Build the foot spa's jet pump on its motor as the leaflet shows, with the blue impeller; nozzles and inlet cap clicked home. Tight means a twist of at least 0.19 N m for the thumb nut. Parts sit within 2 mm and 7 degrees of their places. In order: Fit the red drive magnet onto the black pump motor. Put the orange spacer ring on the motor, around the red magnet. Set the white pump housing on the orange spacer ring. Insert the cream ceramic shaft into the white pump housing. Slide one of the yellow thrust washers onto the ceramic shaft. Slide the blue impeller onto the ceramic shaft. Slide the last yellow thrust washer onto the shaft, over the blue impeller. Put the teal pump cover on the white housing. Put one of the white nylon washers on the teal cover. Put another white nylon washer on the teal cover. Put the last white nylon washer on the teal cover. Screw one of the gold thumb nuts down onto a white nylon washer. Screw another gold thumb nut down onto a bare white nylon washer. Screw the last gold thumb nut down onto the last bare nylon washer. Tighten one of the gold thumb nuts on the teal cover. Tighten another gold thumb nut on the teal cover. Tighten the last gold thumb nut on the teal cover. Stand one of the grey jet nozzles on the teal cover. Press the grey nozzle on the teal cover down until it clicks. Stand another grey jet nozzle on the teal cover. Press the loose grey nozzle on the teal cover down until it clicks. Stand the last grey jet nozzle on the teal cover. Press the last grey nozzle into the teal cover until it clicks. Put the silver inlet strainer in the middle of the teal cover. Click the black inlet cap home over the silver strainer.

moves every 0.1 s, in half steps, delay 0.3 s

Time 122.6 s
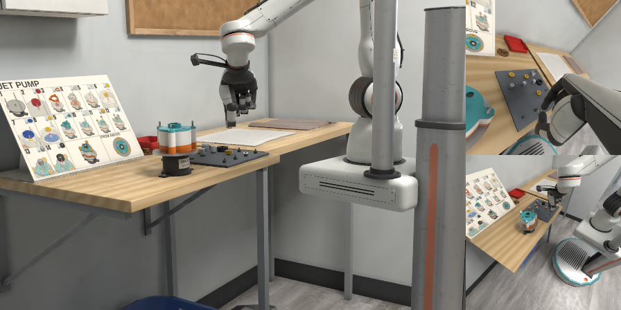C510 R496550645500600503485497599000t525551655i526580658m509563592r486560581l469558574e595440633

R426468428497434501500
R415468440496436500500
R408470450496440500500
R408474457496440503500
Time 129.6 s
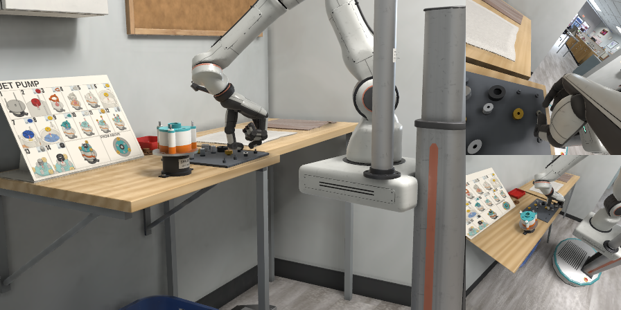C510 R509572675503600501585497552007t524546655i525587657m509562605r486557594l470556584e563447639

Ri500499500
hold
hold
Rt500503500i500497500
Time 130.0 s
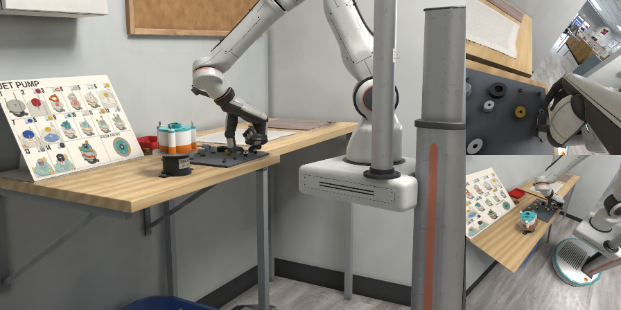C510 R509575675503600501585497552006t524546655i526587657m508562605r486557594l470556584e561448639

Rt500505500i500494500
hold
Rt500504500i501494500
Rt500503500i501494499
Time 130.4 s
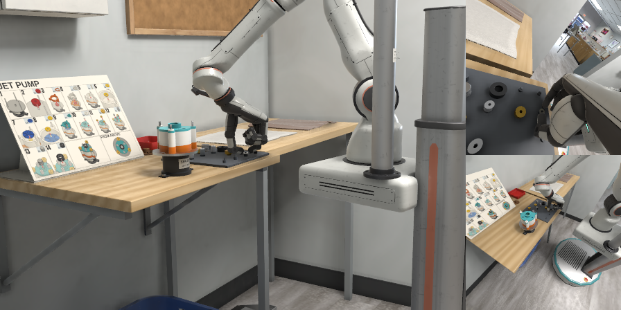C510 R509575675503600501585497552002t524549655i526584657m508562605r486557594l470556584e561448639

Rt500498500i500497499
Rt500501498i500497498r500500499
Rt501503497i501496497m500500496r500500496l500500496
Rl501500496
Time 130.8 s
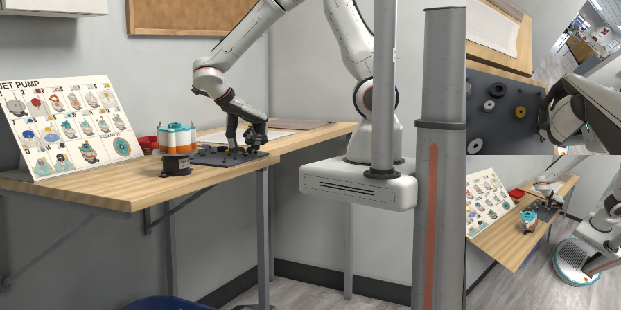C510 R509575675503600501586497552000t524551656i526580658m508561605r486557594l470556584e561447639

Rt501504499i501495498m500500495r500500496l501501496
Rm500500495r500500496l501501496
R502498501r500500496
Rm501500496r500501496l500501497
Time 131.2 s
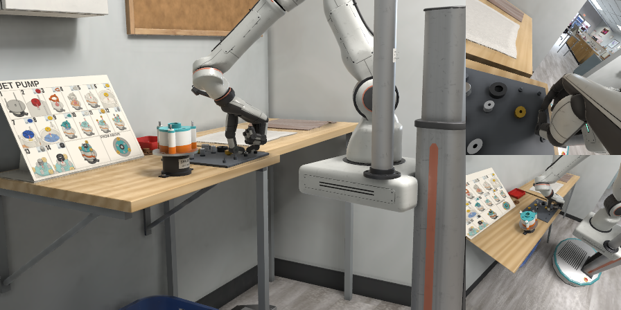C510 R509575675503600501586497552000t524550654i526580657m509562600r486557589l470556580e561448639

Rm501500496r500501496l500501497
hold
Rm500501497r499502498l500501498
hold
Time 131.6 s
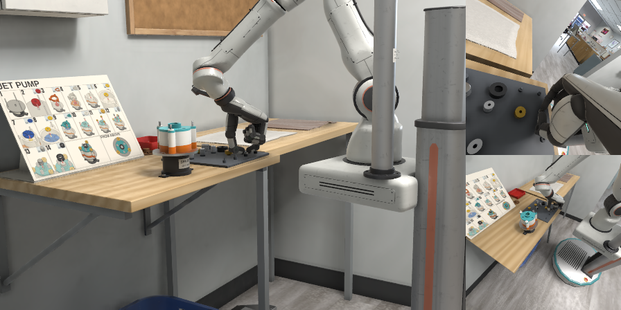C510 R509575675503600501586497552000t524550655i526579657m509562595r486557584l470557576e561447639

hold
R502496501r500501499
R502484501
R499472497500496500500
R485460480500478500500
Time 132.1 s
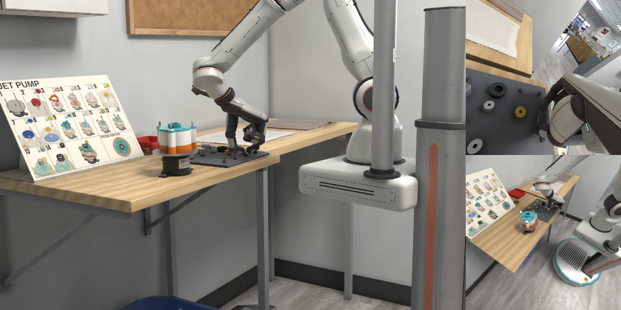C510 R509575675503600501586497552000t524550655i526579657m509563592r486559582l469559574e561447639

R469454461500458500500
R459452450500444500500
R457454447500440500500
R454452443500438500500
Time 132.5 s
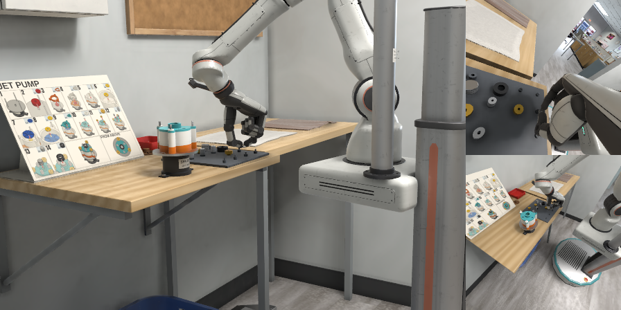C510 R505567671502600501576498565000t525550655i526579657m509563592r486560582l469559574e567445636

R454452443499436502500
R453454445499436502500
R454454447499438502500
R455454446499438502500
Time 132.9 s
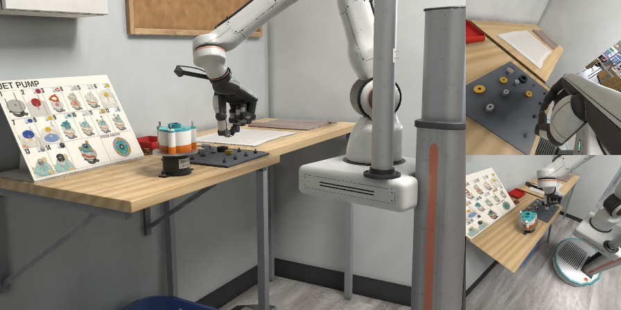C510 R495557659502600502537497593000t525550655i526579657m509563592r486560582l469559574e575442632

R455452446498436504500
R454454447498438504500
R454454447497438501500
R456460448497440501500
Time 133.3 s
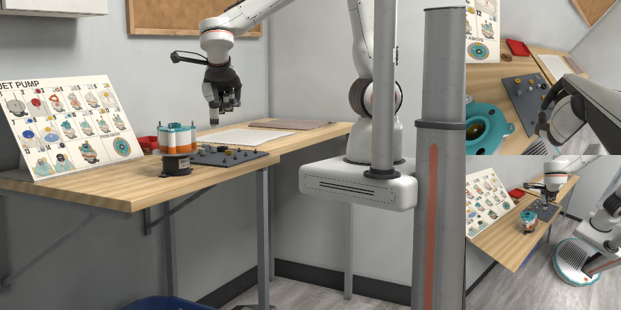C510 R484547647501600503489497599000t525550655i526579657m509563592r486560582l469559574e584441631

R459472452496444503500
R476502471498464504500
R492524489498486504500
R500524500
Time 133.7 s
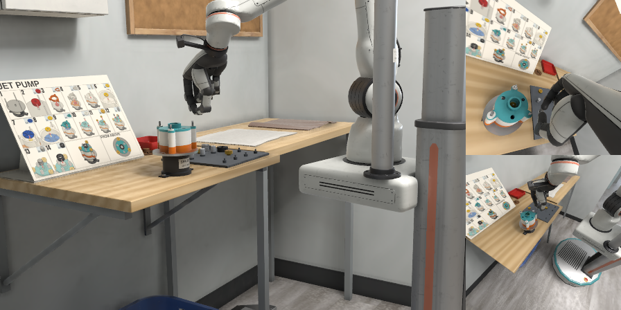C510 R474539635501600503446498584000t525550655i526579657m509563592r486560582l469559574e590440632

R501510503
hold
hold
R503500504496500500500
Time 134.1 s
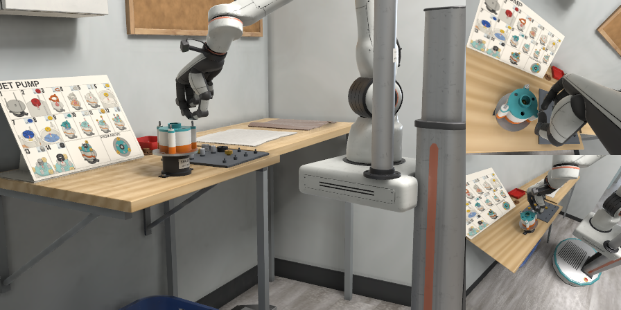C510 R472543634500600502441498581000t525550655i526579657m509563592r486560582l469559574e589440631

R502500505494500499500
R502502505494500499500
R501506503
R502510501
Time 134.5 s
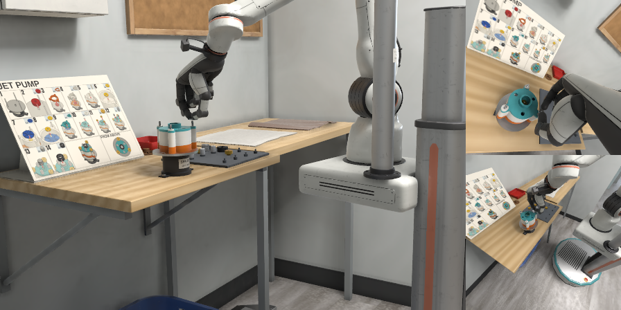C510 R472543634500600500441500581000t525550655i526579657m509563592r486560582l469559574e590440632

R502512501
R502512501
R502514501
R502510501
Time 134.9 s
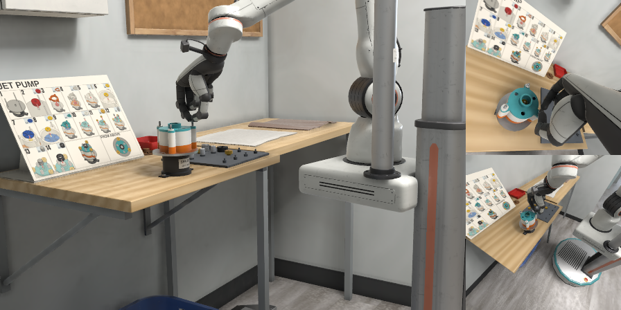C510 R472545634500600498441502581000t525550655i526579657m509563592r486560582l469559574e589440632

hold
hold
Ri500497498
Rt500501499i500499499
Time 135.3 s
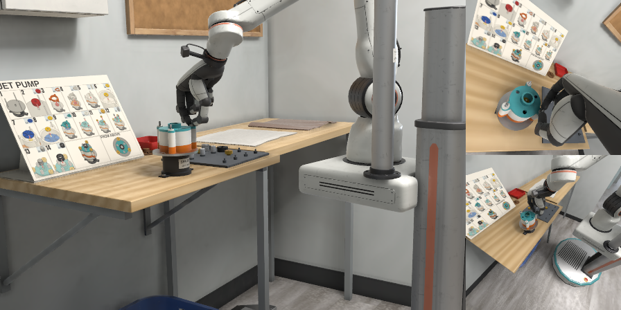C510 R472548634500600498441501581000t525550655i526579657m509563592r486560582l469559574e588440631

Rt500499500i500501500
Rt500498500
Rt500497500i500502500
Rt500494500i499508500m500499506r500499503l500499502
Rt500490500i498513500m500500509l501496504
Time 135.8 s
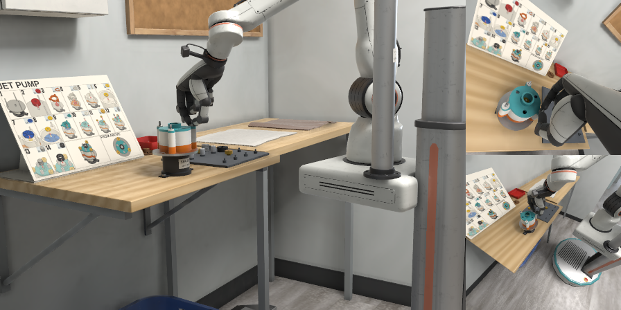C510 R472548634500600498441501581000t524550655i526580657m509563592r486560582l469559574e588440631

Rt500493500m499500509r500498508l501498507
Rt500497500m499500507
Ri500501499r500499506l500500505
Rm500500503
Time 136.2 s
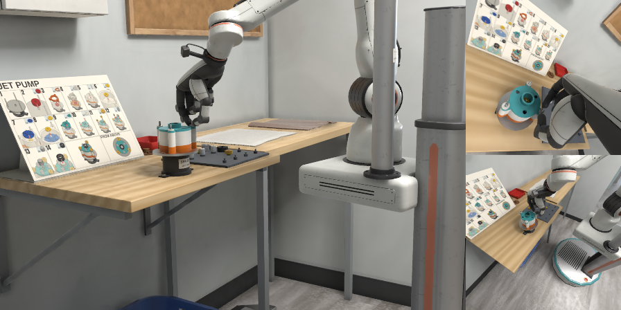C510 R472547634500600498441501581014t524541655i525591657m509562599r486558585l470556577e588440631

Rr500500503l500500502
Rl501500502
hold
R503498499
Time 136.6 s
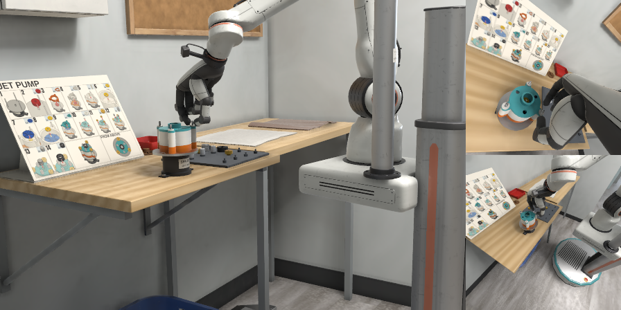C510 R472547634500600498441501581016t524540655i525593656m509562605r486557593l469555584e588440631

hold
R502494501
R503474504
R504458511500506500500
R502472543500522500500
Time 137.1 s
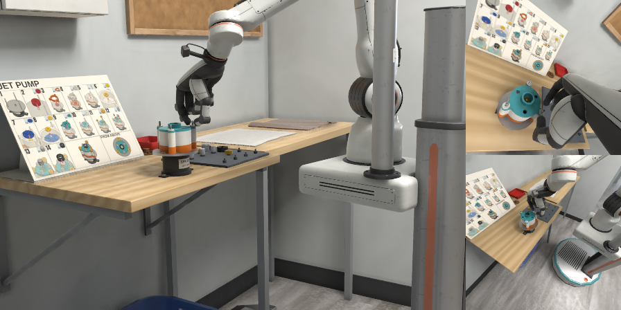C510 R472547634500600498441501581016t524540655i525593656m509562605r486557594l470555585e589440632

R500500580502540501500
R496524598503552499500
R492536602503556499500
R481542602503556499500
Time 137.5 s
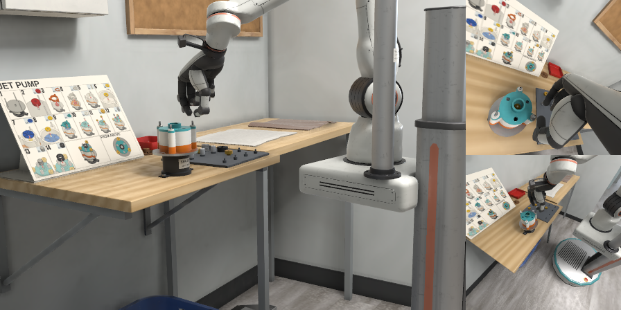C510 R472542643499600498455501589016t524540655i525593656m509562605r486557594l470555585e588440632

R472542597505556498500
R461544592505556498500
R454548584505552498500
R458562571505544498500
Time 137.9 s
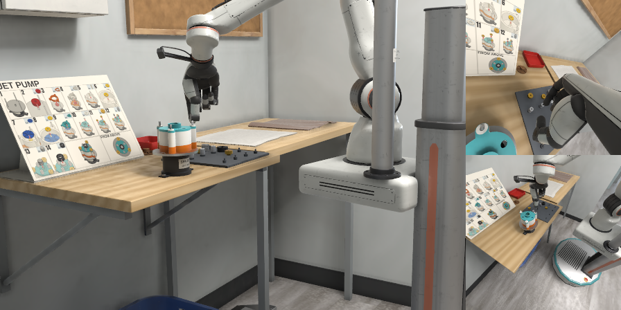C510 R468550664500600500496500600016t524540655i525593656m509562605r486557594l470555585e569444633

R469576552504532500500
R484570530502518501500
R497552512
R502528501
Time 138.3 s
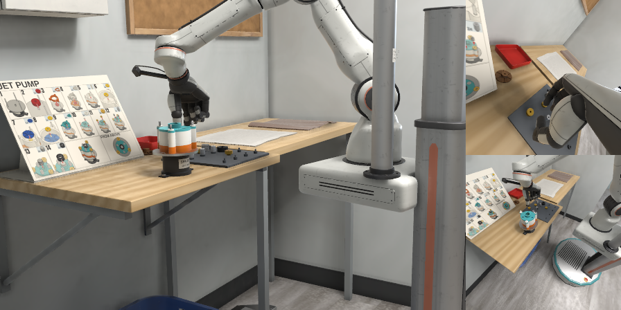C510 R459564680502600501529498596016t524540655i525593656m509562605r486557594l470555585e546456637

R503510499
hold
hold
hold
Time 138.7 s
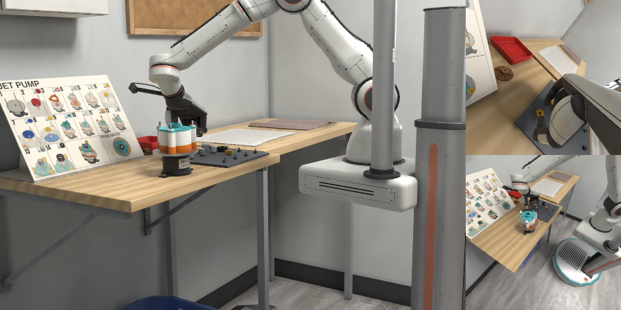C510 R458572681502600502532498595016t524540655i525593656m509562605r486557594l470555585e542459638

R503510499
R503522499
R503524499
R502516501
hold
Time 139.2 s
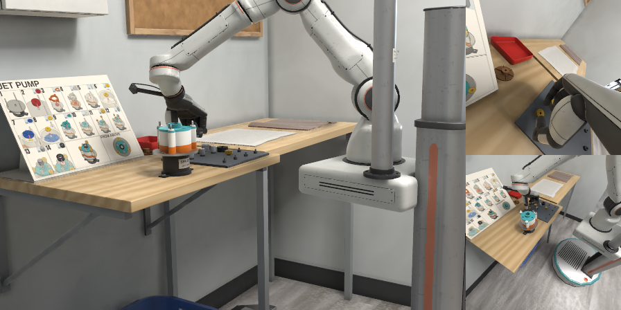C510 R458574681502600502532498595016t524540655i525593656m509562605r486557594l470555585e541460638

hold
hold
R503498499
Rt500503499i500498500
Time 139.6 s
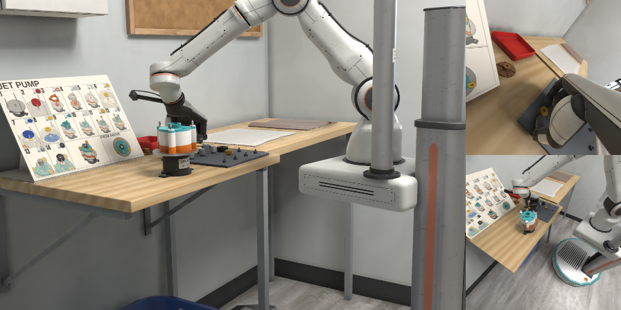C510 R458577681502600502532498595016t524540655i525593656m509562605r486557594l470555585e540460638

Rt500505499i500495500
Rt500504500
Rt500503500i501495500
Ri501495500
Rt500497500i501495500
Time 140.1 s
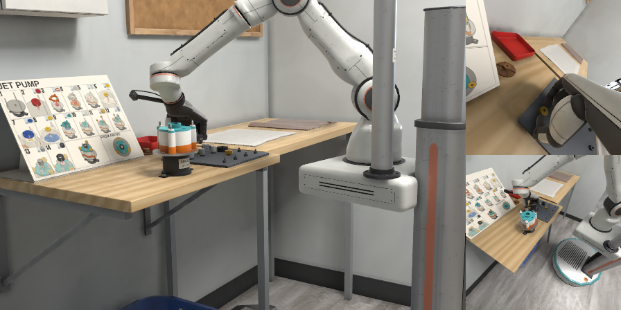C510 R458577681502600502532498595010t524544654i525590656m509562605r486557594l470555585e540460638

Rt500499499i500499499l500500499
Rt500504498i500497498m500500497r500501497l500501497
Rt501508497i501495497m500499495r500500496l501500496
Rm500500495r500500496l501501496
